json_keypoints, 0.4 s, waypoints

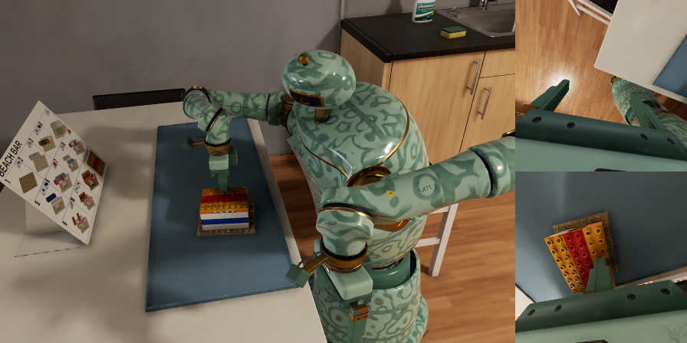R 434 -103 101, -1 0 -100, -27 -96 0, 0. L 353 433 193, 0 0 -100, 0 -100 0, 110. Base. Camera 590 838 792, -22 -80 -56, -95 29 -5
{"right": {"points": [435.2, -102.7, 221.0, 436.7, -93.1, 101.0, 431.3, -112.3, 101.0]}, "left": {"points": [352.9, 432.8, 313.1, 352.6, 367.7, 193.2, 352.6, 497.7, 193.0]}, "base": [0.0, 0.0, 0.000]}

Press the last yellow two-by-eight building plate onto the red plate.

{"right": {"points": [434.1, -102.9, 223.6, 435.5, -93.2, 103.6, 430.0, -112.4, 103.6]}, "left": {"points": [351.9, 432.8, 313.9, 351.8, 367.8, 194.0, 351.8, 497.8, 193.9]}, "base": [-0.1, -0.1, 0.000]}
